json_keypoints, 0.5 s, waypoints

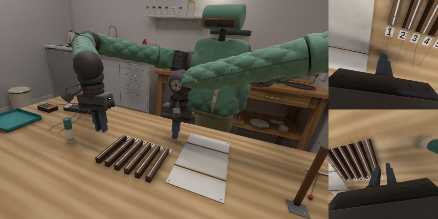R 790 -174 77, -2 14 -99, 16 -98 -14, 16. L 604 21 28, 0 0 -100, 15 -99 0, 0. Camera 1138 262 382, -80 -45 -39, -51 86 7
{"right": {"points": [792.4, -190.8, 195.6, 787.3, -156.1, 79.4, 792.9, -191.3, 74.2]}, "left": {"points": [603.2, 20.1, 147.8, 605.3, 10.7, 27.7, 602.3, 30.4, 27.8]}}

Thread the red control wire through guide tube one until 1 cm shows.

{"right": {"points": [792.5, -190.5, 195.6, 787.4, -155.9, 79.4, 793.0, -191.1, 74.2]}, "left": {"points": [608.4, 19.7, 148.4, 610.5, 10.4, 28.4, 607.4, 30.2, 28.5]}}
